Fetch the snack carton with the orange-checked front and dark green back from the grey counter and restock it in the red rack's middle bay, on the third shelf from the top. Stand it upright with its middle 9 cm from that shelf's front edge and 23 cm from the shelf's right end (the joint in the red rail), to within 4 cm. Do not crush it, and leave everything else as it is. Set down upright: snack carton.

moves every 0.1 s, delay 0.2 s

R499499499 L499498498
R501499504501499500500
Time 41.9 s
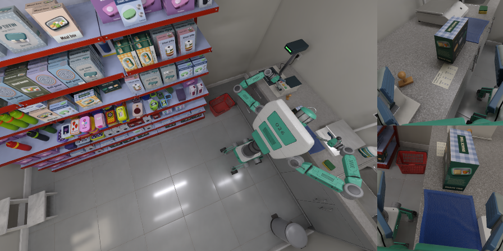C567 R816823362469538587595505531116e797794238 L749808498575525439440487421116e643845512

R504500511502498500500
R508502523502497500500
R510503534503497500500
R511505542503496500500
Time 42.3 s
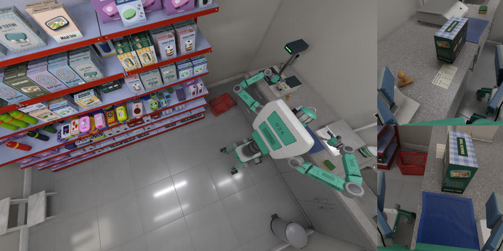C567 R817823366467536587594505533116e799794240 L749808498575525439440487421116e643845512

R511507546502496500500
R509509549501497499500
R506510549499498498500
R502513548497499497500e519496550
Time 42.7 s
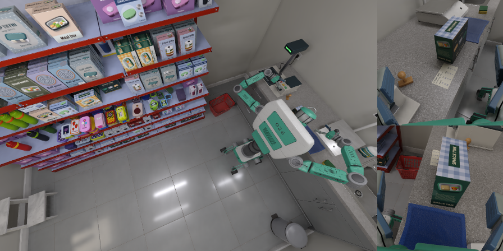C567 R821826385462534586592504539116e811792257 L749808498575525439440487421116e643845512

R497515547494500495500e513491552
R493517543491502494500e505483552
R490516537489503493500e496475550
R489514526489504494500e492476541
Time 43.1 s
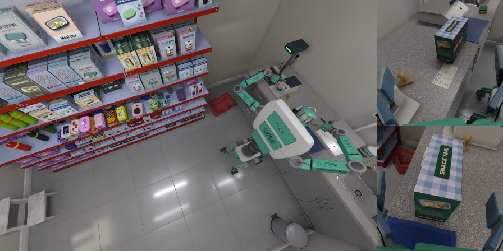C567 R821833405462542583591502541116e818789279 L749808498575525439440487421116e643845512

R491510516491503496500e491481530
R495505507495502498500e493488518 L500498498
hold
hold
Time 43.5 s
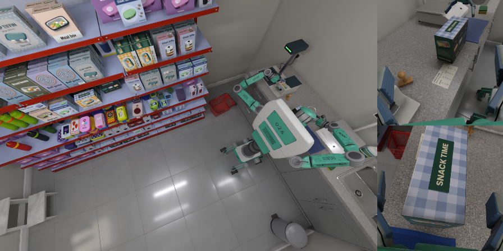C567 R817839416469555577593501537116e815780295 L749808499575525439440487421116e643845512

hold
R499498498 L499498498
hold
hold
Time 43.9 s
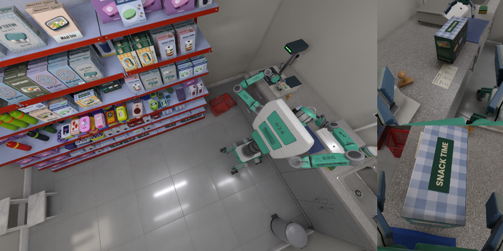C567 R817839416469556577593500537116e814779297 L749808498575525439440487421116e643845512

R498497498
R498497497
hold
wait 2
R498503506
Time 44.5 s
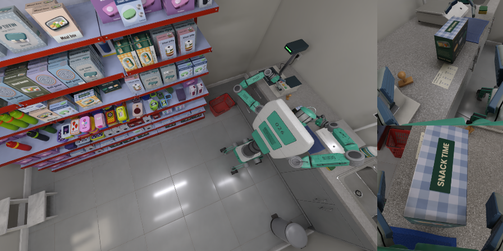C567 R816839416469556577593500537116e814779296 L749808498575525439440487421116e643845512

R496508512500501500500
R494513518
R493514519
R493513519
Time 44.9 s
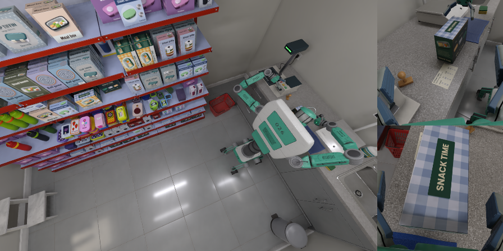C567 R815841420470556577593501536116e815779299 L749808498575525439440487421116e643845512

R493512518
R493511516
R495509513
R497505507
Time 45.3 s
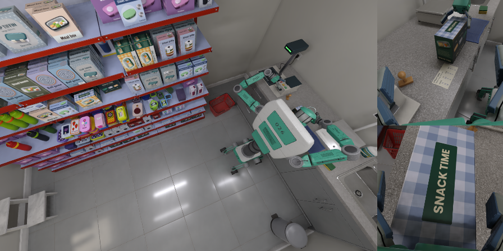C567 R812847428470556577593501536116e816783308 L749808499575525439440487421116e643845512

hold
hold
hold
R499499499501500500475
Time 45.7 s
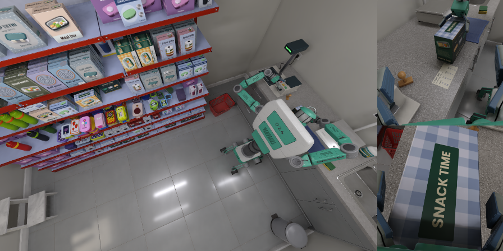C567 R811850431470556577593500536116e816784312 L749808498575525439440487421116e643845512

hold
hold
hold
hold
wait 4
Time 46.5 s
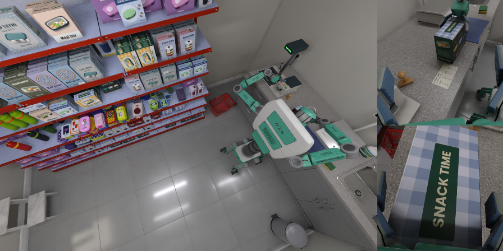C567 R811850431470556577593500536107e817784312 L749808498575525439440487421116e643845512

hold
R500499499500500500494
hold
hold
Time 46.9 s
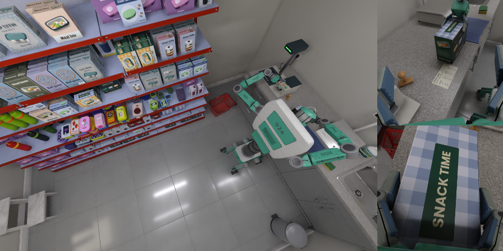C567 R811850431470556577593500536094e817784312 L749808498575525439440487421116e643845512

R500490499
R500481499
R500475499
R498476498
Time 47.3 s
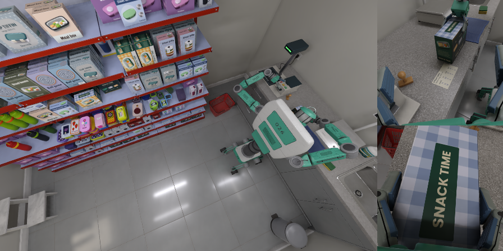C567 R811848431470556577593501536092e815782312 L749808499575525439440487421116e643845512

R499484498
R499493498501500500500
R500498498
hold
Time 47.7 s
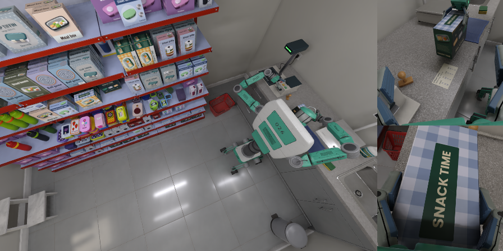C567 R811841431470556577593500536092e813779311 L749808498575525439440487421116e643845512

R499497498
hold
R499496498 L499497498
R499493498e502497502 L499493498e500494500
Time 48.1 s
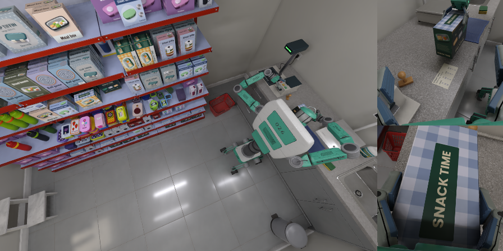C567 R811841431470556577593500536092e813779311 L749808498575525439440487421116e643845512

R499487498e502491502 L499487498e500488500
R499481498e501484503 L499482498e500483500
R499477498e500480503 L499478498e500479500
R499472498e499477503 L499473498e501476501
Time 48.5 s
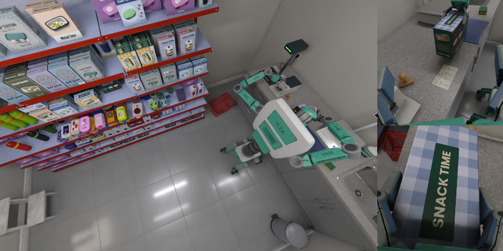C567 R811839431470556577593500536092e814777310 L749806498575525439440487421116e643843512

R499470498e498476503 L499470498e503475502
R499473498e499477503 L499473498e502477501
R499474499e500478504 L499475498e501477501
R499475499e500479504 L499476499e500477500
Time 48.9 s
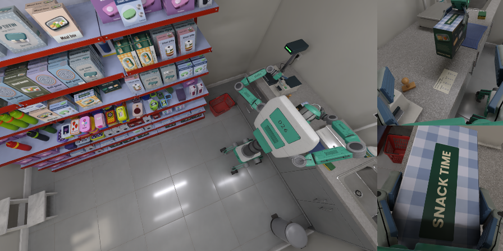C567 R811827431470556577593500536092e813765310 L749794498575525439440487421116e644831512

R499477498e500480503 L499477499e500478500
R499479498e501481503 L499479498e500480500
R500477498e501480503 L499478497e500479500
R500476498e500479503 L499477498e500478500
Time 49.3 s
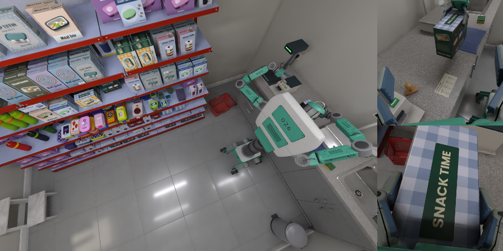C567 R811819431470556577593500536092e813758310 L749786499575525439440487421116e644824512

R499476498e500479503 L499477498e500478500
R498476498e500479503 L499477498e500478500
R499475498e500479503 L499475498e501478500
R499476498e500479503 L499476498e500478500
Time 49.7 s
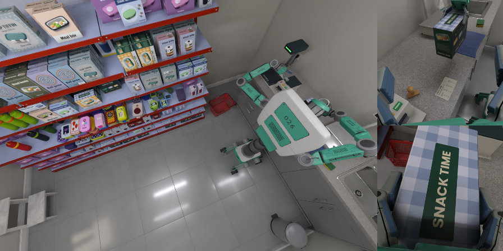C567 R811810431470556577593500536092e813749310 L749777499575525439440487421116e643815512

R499477498e500480504 L499477498e500478500
R499478498e500481504 L499479498e500480500
R499478498e500481503 L498479498e500481500
R499478498e501481503 L499479498e500480500
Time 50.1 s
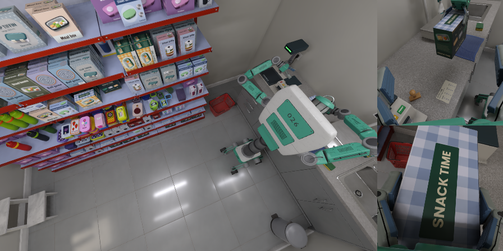C567 R811801431470556577593500536092e813740310 L749768498575525439440487421116e643805512

R499480498e502482504 L499480498e499480499
R499485498e503486504 L499485498e498483499
R499491498e502493504 L499491498
hold
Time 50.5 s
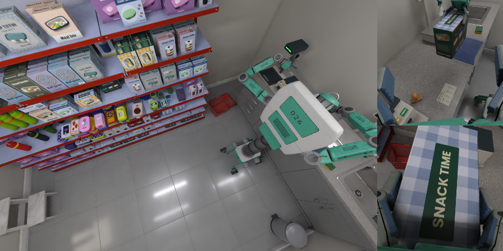C567 R811793431470556577593500536092e813732310 L749760499575525439440487421116e643797512

hold
hold
hold
hold
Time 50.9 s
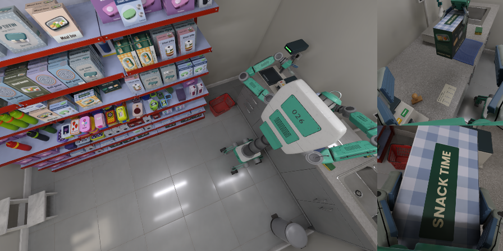C567 R811791431470556577593500536092e814730310 L749758499575525439440487421116e643795512

R500497495500503500500
R502498492500507500500 L499498498
R503498488500512500500
R504499485500515500500
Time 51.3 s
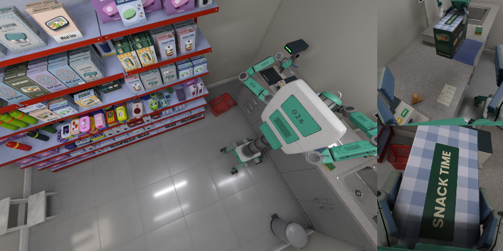C567 R811791431471556578594500535092e814729310 L749758499575525439440487421116e643795512

R505499483500518500500
R506499482500519500500
R506498482500519500500
R506499482500519500500
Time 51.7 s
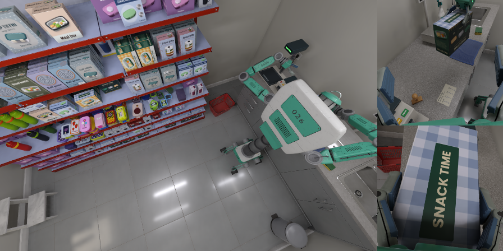C567 R814792426488556582599500514092e810723305 L749758498575525439440487421116e643795512

R505499482500519500500
R505499481500519500500
R505498481500519500500
R506498480500519500500
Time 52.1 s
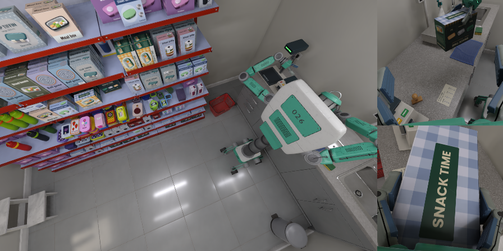C567 R817792419512556582599500486092e803716303 L749758499575525439440487421116e643795512

R506498480500519499500e477482513
R506499480500519499500
R505498480500519500500
R505498480500519500500
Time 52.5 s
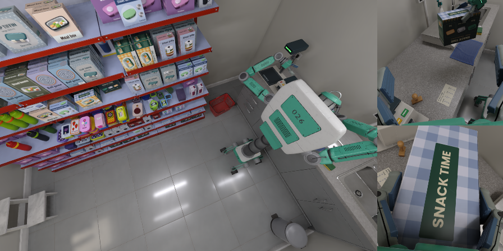C567 R820792411534556576591500459092e795709304 L749758498575525439440487421116e643795512

R505498479500519500500
R505498479500519500500
R505498479500519500500
R506498478500519500500
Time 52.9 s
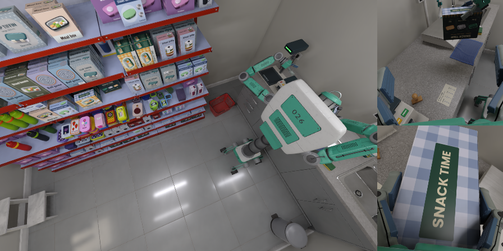C567 R823793404554556563576500435092e785703309 L749758499575525439440487421116e643795512

R506498477501520500500e487496513
R505497477501519500500e500502506
R505498477500519500500e506504503
R506498476500519500500
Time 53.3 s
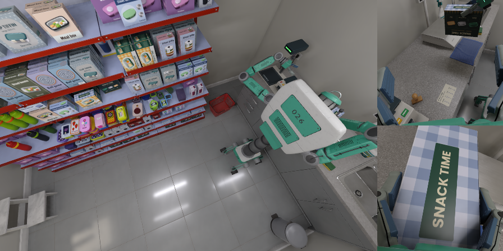C567 R826793395570556545555500416092e777699314 L749758499575525439440487421116e643795512

R506497476500519500500e498501509
R505496476500519500500e505504505
R504497476500519500500e507504504
R505497475501519500500
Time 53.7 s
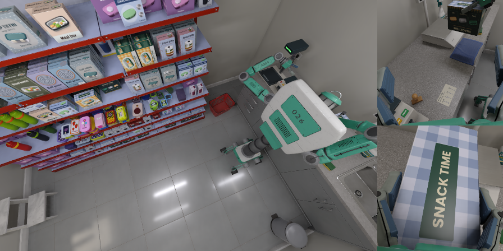C567 R829792386579556524529500404092e778700315 L749758498575525439440487421116e643795512

R506496474501519499500
R505496473500519499500
R504495472500520500500
R505495472500520500500
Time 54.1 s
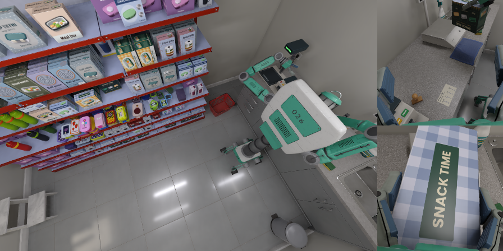C567 R832792376583556501501500400092e779700316 L749758498575525439440487421116e643795512

R506495472500519500500
R505495471500519500500
R504495472500518499500
R504495473500516499500
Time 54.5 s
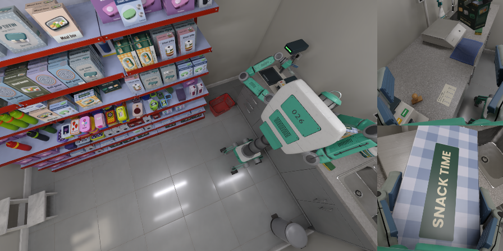C567 R835791365580556478473500404092e778700317 L749758499575525439440487421116e643795512

R503495479500512500500
R502496485500509500500
R500497492
hold
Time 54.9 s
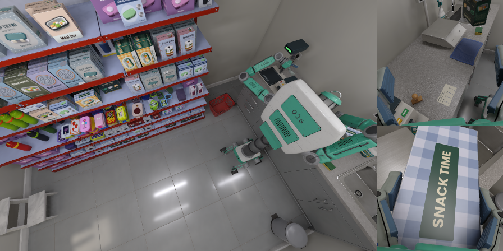C567 R837790354572556460452500413092e779701316 L749758499575525439440487421116e643795512

hold
hold
B498502502
B493505506
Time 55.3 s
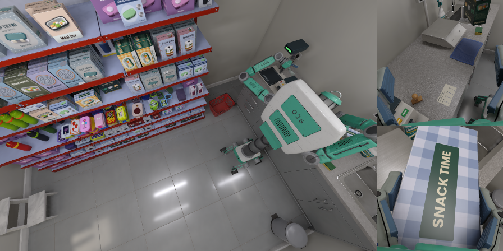C567 R838789353571556457448500414092e779701317 L749758499575525439440487421116e643795512

B488509510
B483513514
B479517519
B474520523
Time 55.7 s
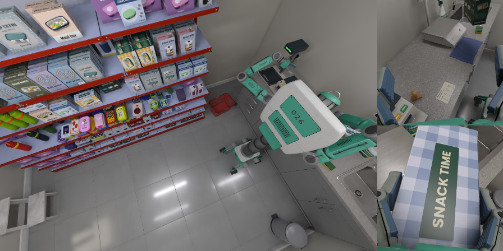C567 R834790356572556459450500413092e777701319 L743758500577525441442487420116e637795511

B469522527
B465525531
B461528535
B457531538
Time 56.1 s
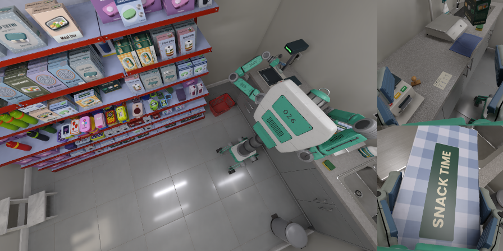C567 R820790370575556464456500410092e767701327 L719758506581525446448487416116e615795510

B453533540
B450535543
B447537546
B445539549
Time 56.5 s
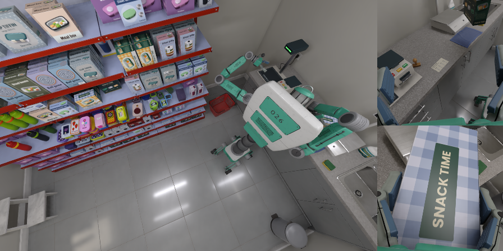C567 R797789387578556472467500406092e749701339 L680758512586525456458487410116e578795504

B443541550
B440542551
B439542552
B438543554
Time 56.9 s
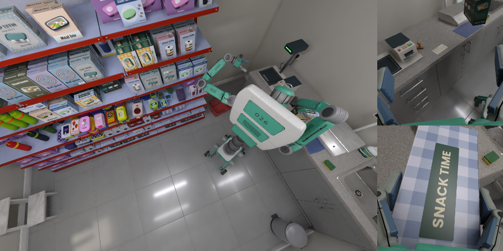C567 R764789406581556484481500402092e725701351 L631758512592525469471487405116e532795490

B438543555
B437544554
B438543554
B439543553
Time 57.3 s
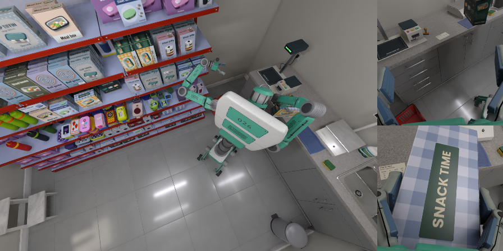C567 R725789421583556497496500400092e696701360 L577758505595525484487487402116e484795468

B440542553
B441541551
B443540549
B446538547
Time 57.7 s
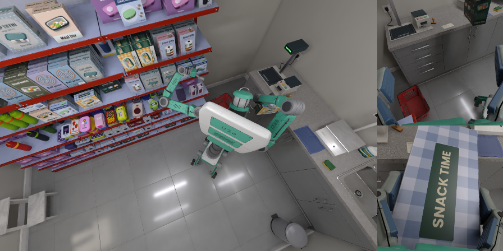C567 R685789429582556510512500401092e666701364 L526758489597525499502487401116e439795438

B449536545
B452534542
B454533540
B458530537
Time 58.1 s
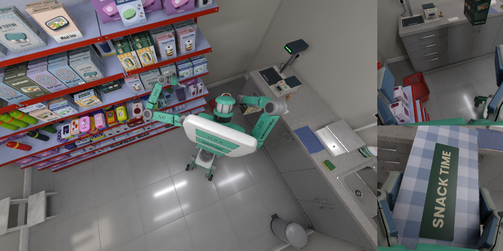C567 R650789431580556521526500403091e639701364 L483758469596525512516487402116e404794406

B463527533
B467524529
B472521525
B476518521
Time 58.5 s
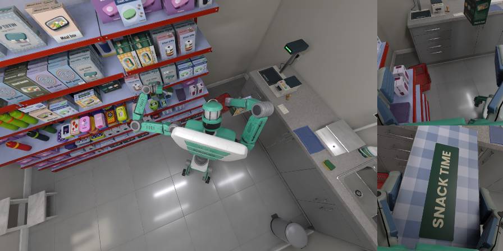C567 R622789429578556530536500407091e618701362 L453758449594525522526487404116e380794377

B481514517
B485511513
B490507509
hold
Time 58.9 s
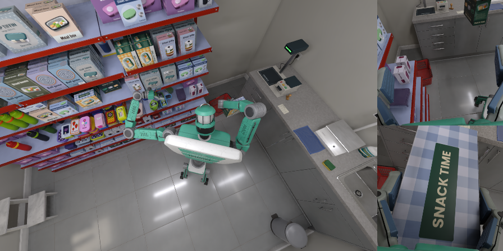C567 R607789427576556534541500409091e606701359 L437758437593525528531487406116e367794359

B499502502
B500506503
B500512506
B500518510
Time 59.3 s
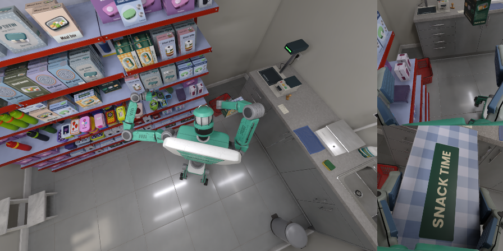C567 R604789427575556535542500409091e603701358 L434758435592525529533487406116e364794354

B499524513
B499530516
B498535519
B498540522
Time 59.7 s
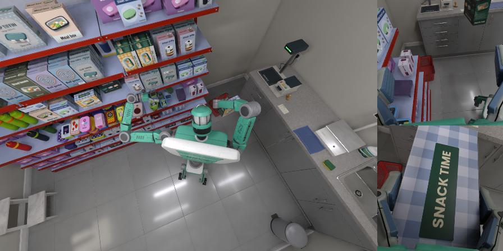C567 R594790431574556537545500411091e594701362 L424758433591525532536487407116e357795351

B498544524
B498548526
B497552529
B496556532
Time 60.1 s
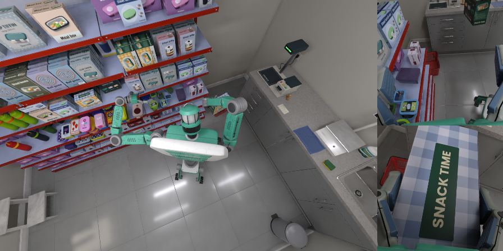C567 R569789438571556542551500414091e575701369 L399758429589525538542487410116e339795343

B496560534
B496564535
B496567537
B495568538
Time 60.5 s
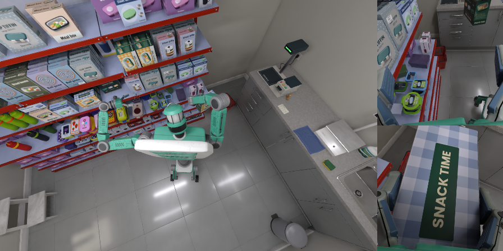C567 R534789446567556549559500419091e548701377 L366758420585525546550487414116e315795330

B495571540
B495572540
B495573541
B495574541
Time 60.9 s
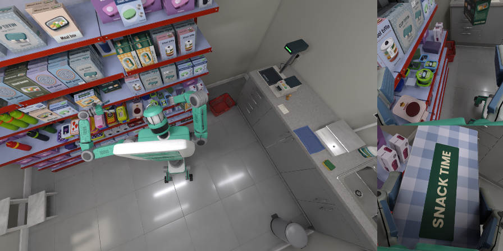C567 R491789450561556556568500426091e513701383 L326758406579525555559487421116e287795310

B495574541
B495574541
B495573541
B495573540
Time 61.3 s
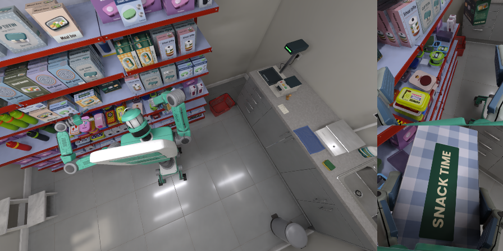C567 R445789449554556563576500435091e475701386 L287758386572525565569487428116e260795286

B495571539
B496569538
B496566537
B496563536
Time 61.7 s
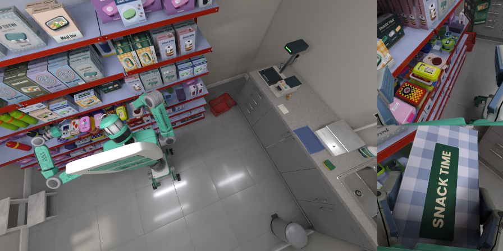C567 R401789443546556569583500444091e439701384 L251758361564525573576487437116e236795259

B496560534
B497556531
B497552529
B497548527
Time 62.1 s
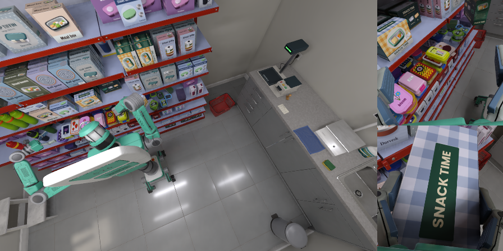C567 R363789434539556573588500453091e407701379 L223758337556525579583487445116e218795233

B497544525
B498539522
B499534519
B499529516
